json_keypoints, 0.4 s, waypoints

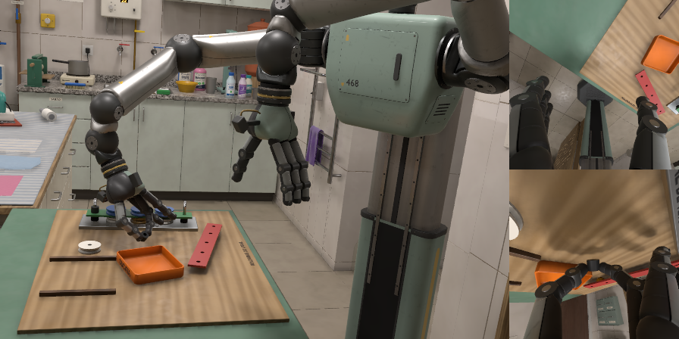R 548 -308 50, -19 49 -85, -96 -27 6, 15, tips 0 -18 145, 23 91 139, 0 14 146, -23 91 139. L 542 63 263, 0 0 -100, 0 -100 0, 126, tips 0 76 145, 23 -74 147, 0 -74 147, -23 -74 147. Base. Camera 1247 709 527, -70 -67 -24, -71 70 9
{"right": {"points": [571.3, -367.1, 152.0, 564.8, -303.3, 49.1, 531.3, -312.7, 51.3], "thumb": [0.0, -18.4, 145.0], "index": [23.0, 90.9, 138.7], "middle": [0.0, 14.2, 146.5], "ring": [-23.0, 90.9, 138.7]}, "left": {"points": [541.9, 62.5, 382.5, 541.7, -10.2, 262.4, 541.7, 135.9, 262.7], "thumb": [0.0, 75.7, 144.9], "index": [23.0, -74.1, 146.5], "middle": [0.0, -74.1, 146.5], "ring": [-23.0, -74.1, 146.5]}, "base": [0.0, 0.0, 0.000]}

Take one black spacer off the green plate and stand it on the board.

{"right": {"points": [580.3, -384.5, 133.1, 563.5, -303.4, 45.7, 544.1, -307.6, 47.8], "thumb": [0.0, -14.9, 144.3], "index": [23.0, 94.6, 135.8], "middle": [0.0, 8.4, 144.6], "ring": [-23.0, 94.6, 135.8]}, "left": {"points": [541.7, 62.8, 382.5, 541.6, -10.1, 262.5, 541.6, 136.0, 262.6]}}
